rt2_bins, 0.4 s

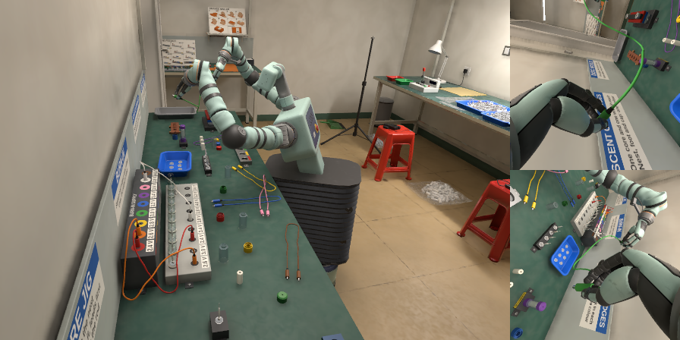R 541 -31 362, 49 9 -87, -18 98 1, 5, tips 13 30 105, 20 48 105, 5 47 106. L 571 313 358, 56 8 -82, -46 86 -24, 6, tips 12 -30 104, 21 -49 105, 5 -50 105. Base. Camera -77 1638 747, 20 -87 -45, -97 -24 5

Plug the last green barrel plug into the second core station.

0 128 128 128 128 128 128 255 128 128 128 128 128 128 128 128 128 128 128 128 128 128 128 255 128 128 128 128 128 128 128 128 128 110 204 158
